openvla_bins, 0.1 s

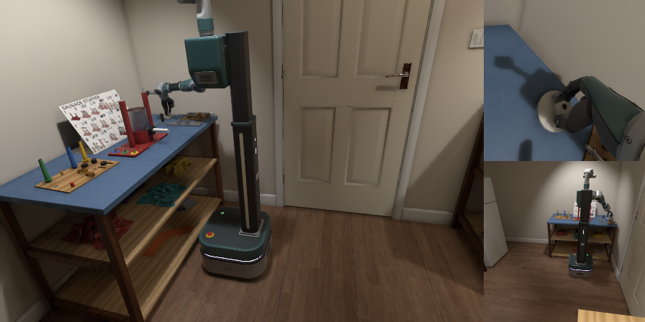R -544 -354 2118, 7 90 43, 3 -43 90, 40, tips 15 19 124, 24 74 126, 6 75 125, -10 40 66, -21 39 60. Base. Camera 1349, -7 -90 -43

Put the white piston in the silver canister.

128 128 128 128 128 128 90 128 132 128 128 123 128 128 125 128 128 128 128 128 128 128 128 128 128
